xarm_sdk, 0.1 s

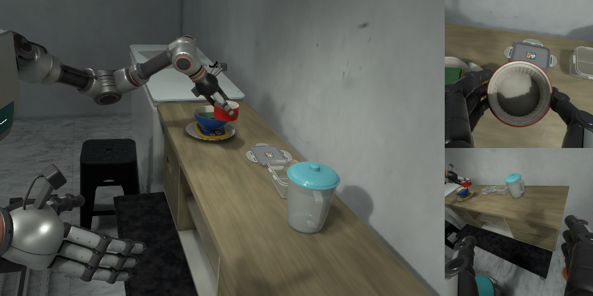R 526 -415 328, 57 70 -43, 72 -68 -15, 126, tips 0 -75 145, 23 74 147, 0 74 147, -23 74 147. L 679 512 189, 61 25 -76, 38 -93 0, 81, tips 0 51 145, 23 -46 147, 0 -48 147, -23 -44 147. Base. Camera 699 -920 717, -1 90 -43, 100 5 7
right.set_servo_cartesian([525.5, -414.7, 327.9, -160.5, -62.7, 29.2])
right.set_gripper_position(850)
right.move_thumb(0.0, -75.3, 145.1)
right.move_index(23.0, 73.6, 146.7)
right.move_middle(0.0, 73.6, 146.7)
right.move_ring(-23.0, 73.6, 146.7)
left.set_servo_cartesian([679.4, 512.1, 189.4, -179.8, -41.0, 22.1])
left.set_gripper_position(547)
left.move_thumb(0.0, 51.1, 145.3)
left.move_index(23.0, -45.6, 146.8)
left.move_middle(0.0, -47.8, 146.6)
left.move_ring(-23.0, -44.5, 146.6)
base.move(0.0, 0.0, 0.0)

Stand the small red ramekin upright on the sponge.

right.set_servo_cartesian([525.3, -414.5, 328.3, -160.6, -62.7, 29.3])
left.set_servo_cartesian([664.5, 560.5, 190.4, -179.8, -41.0, 26.6])
left.set_gripper_position(446)
left.move_thumb(0.0, 31.6, 144.3)
left.move_index(23.0, -34.2, 146.5)
left.move_middle(0.0, -34.7, 146.4)
left.move_ring(-23.0, -35.6, 146.0)
base.move(-0.1, 0.2, 0.0)
